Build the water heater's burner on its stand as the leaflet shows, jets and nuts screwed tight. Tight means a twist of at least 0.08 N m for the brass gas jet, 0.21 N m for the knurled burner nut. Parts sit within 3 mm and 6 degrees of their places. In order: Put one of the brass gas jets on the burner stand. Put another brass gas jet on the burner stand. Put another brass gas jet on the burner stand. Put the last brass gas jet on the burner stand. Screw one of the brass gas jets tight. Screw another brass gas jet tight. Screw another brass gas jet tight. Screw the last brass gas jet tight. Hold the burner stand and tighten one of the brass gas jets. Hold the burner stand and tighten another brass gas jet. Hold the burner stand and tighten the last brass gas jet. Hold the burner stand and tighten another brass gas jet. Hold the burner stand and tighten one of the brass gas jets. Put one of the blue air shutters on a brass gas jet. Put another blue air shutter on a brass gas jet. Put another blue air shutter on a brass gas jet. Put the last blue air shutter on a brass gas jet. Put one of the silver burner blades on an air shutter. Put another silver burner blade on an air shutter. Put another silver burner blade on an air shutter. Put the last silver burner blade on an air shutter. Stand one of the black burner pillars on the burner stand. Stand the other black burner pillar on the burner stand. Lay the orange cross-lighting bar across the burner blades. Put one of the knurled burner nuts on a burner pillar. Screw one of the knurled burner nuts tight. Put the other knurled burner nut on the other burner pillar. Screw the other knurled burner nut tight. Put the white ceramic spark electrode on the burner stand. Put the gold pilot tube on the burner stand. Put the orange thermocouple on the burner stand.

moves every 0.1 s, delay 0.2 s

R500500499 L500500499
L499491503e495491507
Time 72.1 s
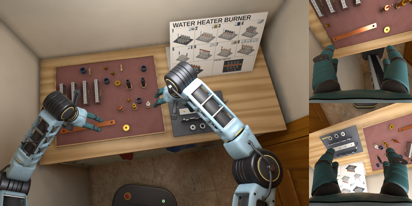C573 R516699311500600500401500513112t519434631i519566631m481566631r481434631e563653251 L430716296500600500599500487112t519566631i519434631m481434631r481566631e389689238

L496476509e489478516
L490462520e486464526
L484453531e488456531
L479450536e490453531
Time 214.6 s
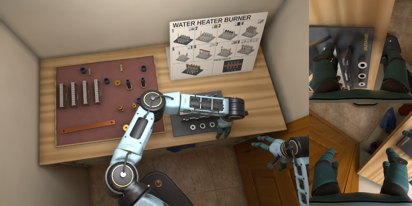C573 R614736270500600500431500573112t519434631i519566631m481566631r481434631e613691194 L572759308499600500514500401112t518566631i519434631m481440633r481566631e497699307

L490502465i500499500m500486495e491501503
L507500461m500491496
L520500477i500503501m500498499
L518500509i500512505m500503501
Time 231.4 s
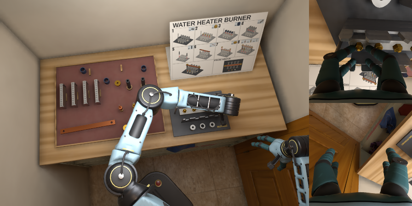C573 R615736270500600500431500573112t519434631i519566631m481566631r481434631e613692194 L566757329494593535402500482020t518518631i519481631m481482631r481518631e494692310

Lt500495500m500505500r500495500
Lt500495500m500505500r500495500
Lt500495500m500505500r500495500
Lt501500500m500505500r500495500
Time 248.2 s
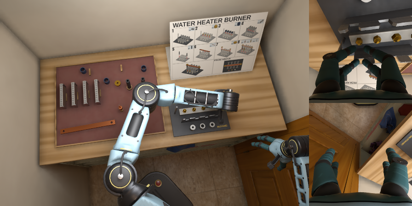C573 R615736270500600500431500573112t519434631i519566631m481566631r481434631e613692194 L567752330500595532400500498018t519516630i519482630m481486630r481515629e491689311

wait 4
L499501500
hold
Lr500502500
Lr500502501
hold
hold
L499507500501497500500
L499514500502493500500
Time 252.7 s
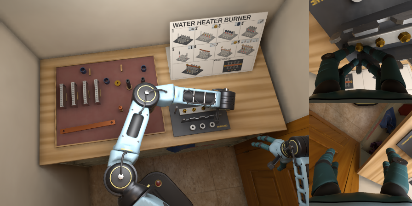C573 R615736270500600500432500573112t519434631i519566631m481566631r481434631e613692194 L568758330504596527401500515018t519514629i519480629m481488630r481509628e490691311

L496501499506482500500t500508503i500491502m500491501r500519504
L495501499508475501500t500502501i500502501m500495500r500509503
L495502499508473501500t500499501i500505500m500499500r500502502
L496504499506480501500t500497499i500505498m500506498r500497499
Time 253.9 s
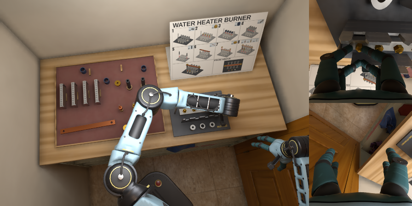C573 R615736270500600500431500573112t519434631i519566631m481566631r481434631e613692195 L566758329497594535401501487018t519509627i519475631m481497625r481506626e493692310

Lm500525481r500474481
Lm500524481r500475481
L500501500500500500500
Lm500523480r500476481
Lr500477481
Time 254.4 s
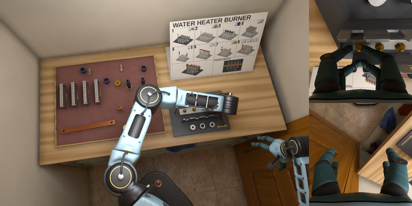C573 R615736270500600500431500573112t519434631i519566631m481566631r481434631e613692194 L566758329498594534401502489018t519509627i519475631m481497625r481506626e493692311

Lm500521481
Lr500478482
L500501501500502501500m500520483r500479483
L500502501498507502500m500519483r500480483
L500504502497513503500r500481484
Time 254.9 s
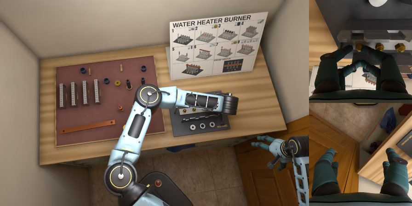C573 R615736270500600500431500573112t519434631i519566631m481566631r481434631e613692194 L566758329498594534401502488018t519510627i519475631m481496623r481506624e492692311

L501504502496516502500m500518484r500482485
L501504502496517502500m500517485r500483486
L501504501496517501500m500516486
L501504499497515501500t500486494i500539479m500513491r500487491
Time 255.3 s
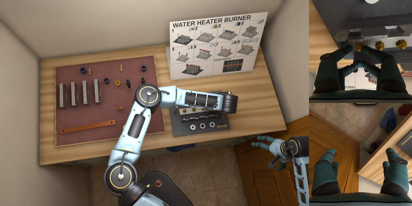C573 R615736270500600500432500573112t519434631i519566631m481566631r481434631e613692194 L567758330500595531400500500018t519509626i519475631m481496622r481506622e491692311

L501505498498511500500t500515508i500490503m500477510r500521510
L499504499499505501500t500516507i500492505r500523511
L497500499501496501500t500519507i500488507m500478509r500524511
L497494499503491500500t500514504i500487507m500484505r500524510
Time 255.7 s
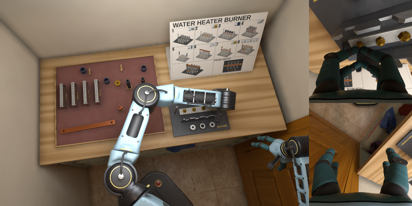C573 R615736270500600500432500573112t519434631i519566631m481566631r481434631e613692194 L568757330504596528401500513000t518506626i519490626m481494623r481508623e490691311

L497488499505488500500t500501500i500486507m500490503r500525509
L498484499505489500500t500496499i500487506m500495502
L497486500t500495499i500498501m500499501
Li500504498m500502500
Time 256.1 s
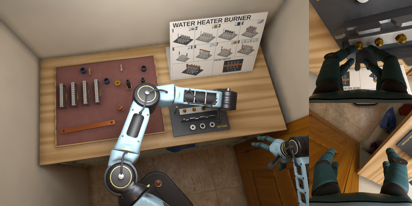C573 R615737270500600500432500573112t519434631i519566631m481566631r481434631e613692194 L567755329501596529400500503028t518523632i519478633m481476632r481517632e491691311

Lm500504499r500509500
Li500504498m500505499r500506500
Lm500504499r500504500
Lr500502499
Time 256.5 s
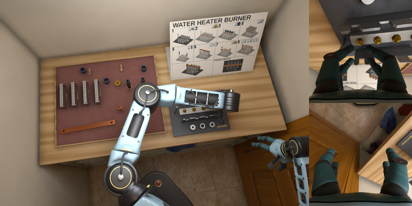C573 R615736270500600500432500573112t519434631i519566631m481566631r481434631e613692194 L567752329499595531400500498023t518519631i519479632m481476633r481526635e491690311

L497504503501498500500r500500499
L497510504503495500500m500501499r500499498
L496514503504490500500r500498499
L496517502505485501500m500501500r500497499
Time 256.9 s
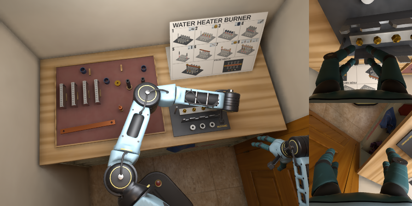C573 R615736270500600500431500573112t519434631i519566631m481566631r481434631e613692194 L567752329499595531400500498022t518519631i519481631m481480632r481525633e491690311

L497514501504486501500m500501500r500498500
L498510501r500498500
L498507501
Lr500498500
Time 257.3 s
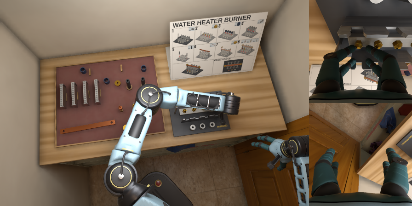C573 R615736270500600500431500573112t519434631i519566631m481566631r481434631e613692194 L566756330494593535401499485021t518519631i519481631m481481631r481521631e494692310

Lt500497500i500501500m500503500r500497500
L499504502t500494500m500505500r500494500
Lm500505500r500494500
Lt500494500m500505500r500494500
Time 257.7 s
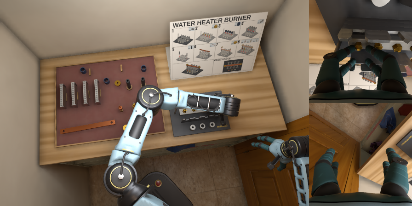C573 R614736270500600500431500573112t519434631i519566631m481566631r481434631e613692195 L566757330494593536402500482020t518518631i519481631m481483631r481518631e494693310

Lt500494500m500505500r500494500
Lt500494500m500505500r500494500
Lt500494500m500505500r500494500
Lt501499500m500505500r500494500
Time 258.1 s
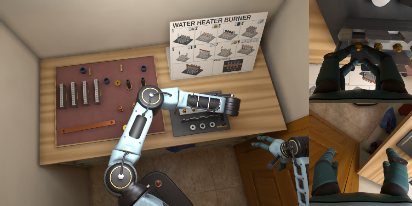C573 R615736270500600500431500573112t519434631i519566631m481566631r481434631e613692195 L566757330494593536402500482013t518510631i519481631m481489631r481511631e494693310

Lm500505500
Lt501490495i500515494m500512494r500488493
Lt500479488i500531484m500527482r500472481
Lt500470480i500543471m500538467r500462466
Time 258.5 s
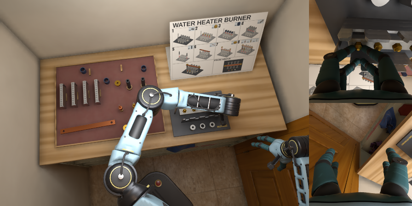C573 R615736270500600500431500573112t519434631i519566631m481566631r481434631e613692195 L566757330493593536402500482012t518509632i519481632m481493632r481506632e494693310

Li500543470r500462466
L500504502498502500500i500542471r500463467e499496501
L500504502497506500500e499498501
L500504502496511500500e496498502
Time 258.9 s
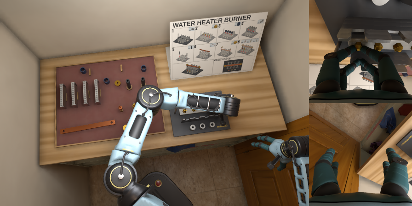C573 R615736270500600500432500573112t519434631i519566631m481566631r481434631e613692195 L566757330494593537401500483007t518507630i519483630m481495630r481504630e494692310

L501504502496513501500e493498502
L501504502496515501500
L501504502496516501500
L501504502496516501500
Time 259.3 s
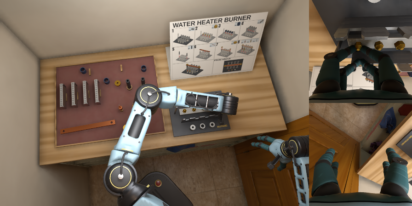C573 R614736270500600500431500573112t519434631i519566631m481566631r481434631e613692194 L566757330498594534400500492007t518507630i519483630m481495630r481504630e492692311

L501504502496517501500t500474484i500539475m500534473r500465472
L501504502497514501500t500488494i500520492m500517490r500482490
Lt500501500i500499500m500499500r500501500
Lt500503500i500498500m500498500r500503500
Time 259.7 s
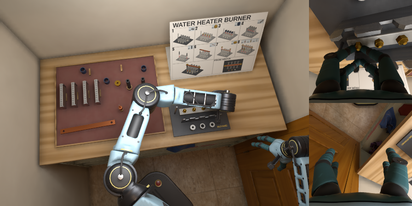C573 R615736270500600500432500573112t519434631i519566631m481566631r481434631e613692195 L567757330503595530400500510008t518507630i519483631m481495630r481504630e490691311

Lt500504500i500496500m500496500r500505500
Lt500509500i500492500m500491500r500513501
Lt500510500i500490500m500491500r500515501
Lt500510501i500489501r500517502
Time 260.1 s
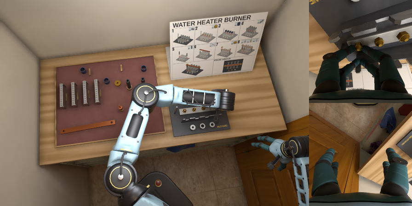C573 R615736270500600500432500573112t519434631i519566631m481566631r481434631e613692194 L567758330504596529401500515014t518511630i519481630m481491631r481507629e490691311

Lt501508501i500490501m500493501r500519503
L498498502501497500500t501507501i500491501m500492501r500521504
L497493502503491500500t500503501i500500501m500493501r500515504
L497486501504488500500t500500501i500509501m500495501r500510504
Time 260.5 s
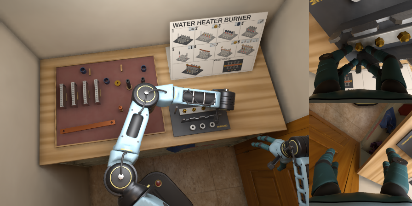C573 R615736270500600500432500573112t519434631i519566631m481566631r481434631e613692194 L567758330504596528401500515029t518519630i519473630m481487630r481509627e490691311

L496480501505487500500t500494499i500509499m500507498r500498501
L496483502504490500500t500484494i500522492m500523489r500482492
L498490502t500477490i500531485m500532482r500472484
L499496501t500504502i500499502m500491503r500511504
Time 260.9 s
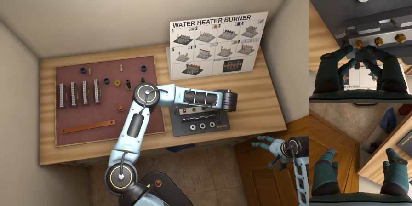C573 R615736270500600500432500573112t519434631i519566631m481566631r481434631e613692194 L567754330501595531400500504026t519519631i519477631m481483631r481513629e491690311

Li500489506r500514505
hold
Lr500513504
L494498501501499500500r500513504
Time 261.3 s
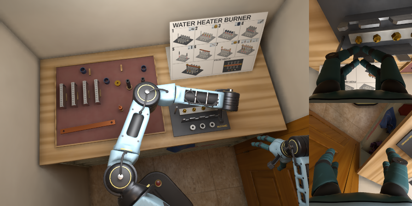C573 R615736270500600500432500573112t519434631i519566631m481566631r481434631e613692194 L567752330499595533400500498014t519516630i519485630m481486630r481509628e491689311

L482492499504495500500r500513503
L471489497507491500500r500513503
L467496496508490500500r500513503
L472506495506491501500r500507502
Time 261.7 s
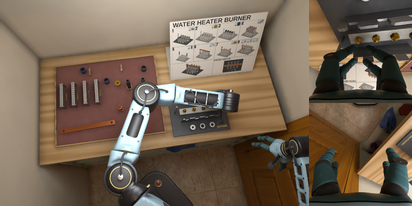C573 R615737270500600500432500573112t519434631i519566631m481566631r481434631e613692194 L564750329498594534400500496020t519518631i519482631m481482631r481515630e488689312

L483509495r500497500
L492507496502497501500r500495499
Lr500497500
hold
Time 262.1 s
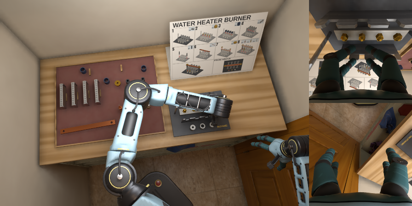C573 R614736270500600500431500573112t519434631i519566631m481566631r481434631e613692195 L556750329495591541401500487020t519518631i519482631m481482631r481521631e484689313

hold
hold
hold
L500508498499496500500
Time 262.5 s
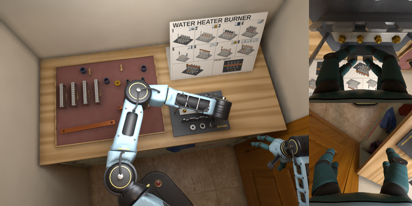C573 R615736270500600500431500573112t519434631i519566631m481566631r481434631e613692194 L556751328494591541401500486020t519518631i519482631m481482631r481518631e484689313

L500515497499492500500
L499518496499484500500
L499517497500480500500e514505496
L498512498500483500500e511503497
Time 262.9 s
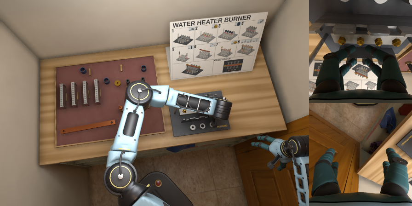C573 R615736270500600500432500573112t519434631i519566631m481566631r481434631e613692194 L556755328491591539402500479020t519518631i519482631m481482631r481518631e486691312

L499508499t500495500i500505500m500505500r500494500
L499504499
Lt500495500m500505500r500494500
Lt500501500i500505500m500505500r500494500
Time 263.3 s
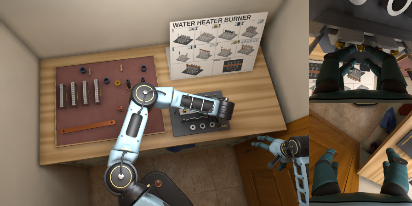C573 R615736270500600500432500573112t519434631i519566631m481566631r481434631e613692194 L555757327485591538406500465017t518516631i519483631m481484631r481516631e488692312

Lt500501500i500505500m500505500r500494500
Li500499500m500505500r500494500
Li500499500m500505500r500495500
Li500501500r500498500
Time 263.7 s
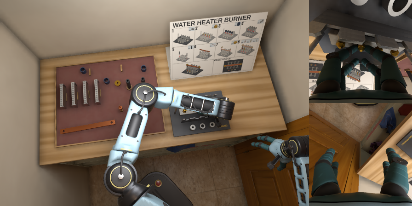C573 R615737270500600500432500573112t519434631i519566631m481566631r481434631e613692194 L556757327485592537407500464014t518516631i519486631m481491631r481508631e489692312

Lt500489496i500518493m500516492r500483491
Lt500478489i500533481m500531479r500469478
L499504500500501500500t500471482i500541469m500538466r500461465
L499504500500506500500t500472483i500539470m500537467r500462466
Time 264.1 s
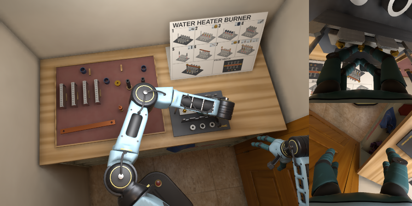C573 R615736270500600500431500573112t519434631i519566631m481566631r481434631e613692194 L555757327485592537407500464010t518514630i519488630m481494631r481505631e489692312

L500503500501513500500i500539471m500537468
L500503500501518501500
L501503499500520501500
L501503499500521501500
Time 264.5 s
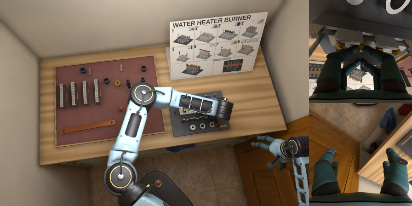C573 R615736270500600500431500573112t519434631i519566631m481566631r481434631e613692194 L556757328490591539403501474008t518513630i519489630m481495630r481504630e487691312

L501503499500521501500
L501503499500521500500
L501503499500520500500t500479489i500532480m500530478r500469477
L500503499500515500500t500493497i500512495m500511494r500488494
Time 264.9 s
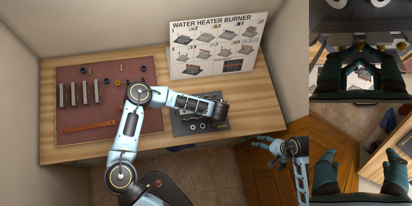C573 R615736270500600500431500573112t519434631i519566631m481566631r481434631e613692194 L556757328498591541400500496008t519513629i519489630m481495630r481504630e483691313

Lt500501500i500499500m500499500r500501500
Lt499503500i500497500m500497500r500503500
L499504499500502501500t499504500i500496500m500496500r500505500
hold
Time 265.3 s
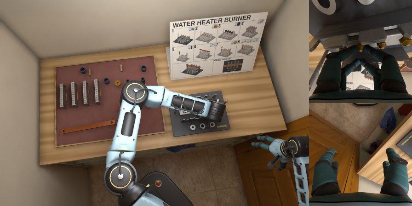C573 R615736270500600500432500573112t519434631i519566631m481566631r481434631e613692194 L557757328504591540400501508011t519515630i519487630m481493631r481506631e481691313

L499503499
Lt500503501i500496501
L499502499500499500500i500495501
L498497499500493500500
L498492499500486500500
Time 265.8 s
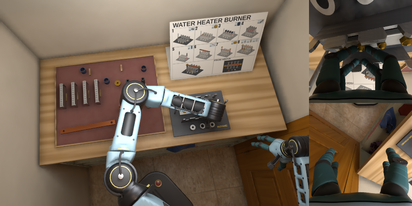C573 R615736270500600500431500573112t519434631i519566631m481566631r481434631e613692194 L557757328504592540400500508015t518517629i519485629m481489631r481510631e481691313

L498485499500482500500t501502500i500497501
L498482499501483500500t500499500i500500501m500494500r500508500
L498486499501488501500m500493500
Lt500499501
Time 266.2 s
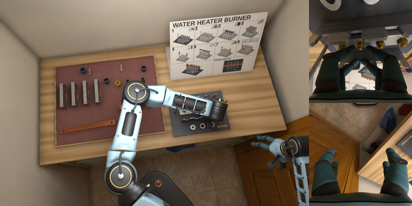C573 R615736270500600500432500573112t519434631i519566631m481566631r481434631e613692194 L556754328498592540400500494022t519520630i519481630m481489631r481510631e483690313

hold
Lr500502500
Lm500499500
Li500499500
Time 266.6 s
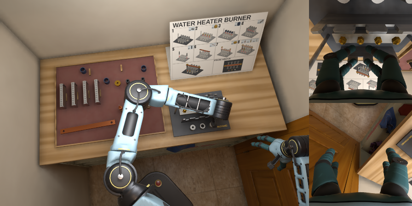C573 R615736270500600500431500573112t519434631i519566631m481566631r481434631e613692194 L556752328494591540401500486020t519519631i519482631m481483631r481517631e484690313

L499504499500498499500
L499510499500494499500
L498515498500488499500
L498516498500481500500e514506496
L498513498500481500500
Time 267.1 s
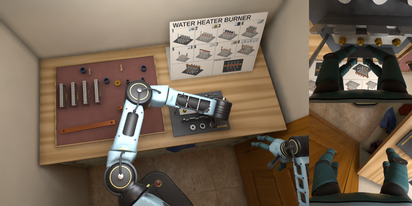C573 R615736270500600500432500573112t519434631i519566631m481566631r481434631e613692194 L556754328492591540402500481021t519518631i519481631m481482631r481519631e485691313

L498509499500486500500
L499506499t500496500i500505500m500504500r500496500
L499504499
Lt500495500r500496500
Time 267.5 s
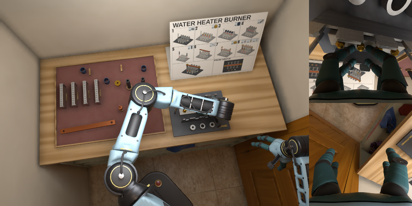C573 R615737270500600500431500573112t519434631i519566631m481566631r481434631e613692194 L555757327486591538406500465021t519518631i519481631m481482631r481519631e488692312

Lt500495500i500505500m500504500r500496500
Lt500498500i500505500r500496500
Lt500501500i500501500m500504500r500496500
Lm500504501r500496501
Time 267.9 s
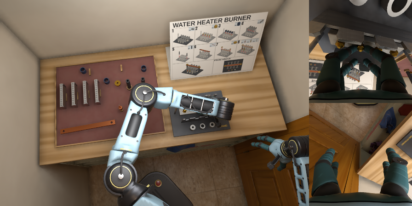C573 R614736270500600500431500573112t519434631i519566631m481566631r481434631e613692194 L555757327486592538407500464013t518515631i519485631m481487631r481513631e488692312

Lm500504501r500496501
Li500499500m500504500r500495500
Lm500506500r500494500
Lt500489496i500517493m500516492r500484491
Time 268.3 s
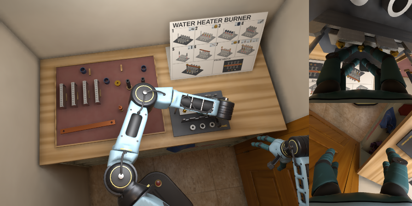C573 R615736270500600500431500573112t519434631i519566631m481566631r481434631e613692194 L555757327486592538407500464014t518516631i519486631m481491631r481509632e488692312

Lt500479489i500532481m500530479r500470478
Lt500471483i500541470m500538466r500462466
Lm500537468
L499502500500504500500r500463468
